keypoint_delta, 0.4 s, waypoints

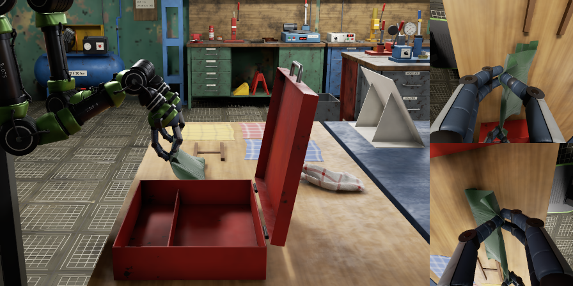R -139 436 1450, 11 99 0, -99 11 2, 0, tips 0 -5 146, 12 7 148, -12 6 146. L -144 435 1645, 12 99 -1, 99 -12 -2, 0, tips 0 6 146, 12 -6 148, -12 -5 147. Base. Camera 545, 0 27 96, 100 0 0

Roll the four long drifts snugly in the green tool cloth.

R473539501511497500511499500t500518490i500482492m500487494 L473539501511497500512499500t500482491i500516493m500515493 B500500500
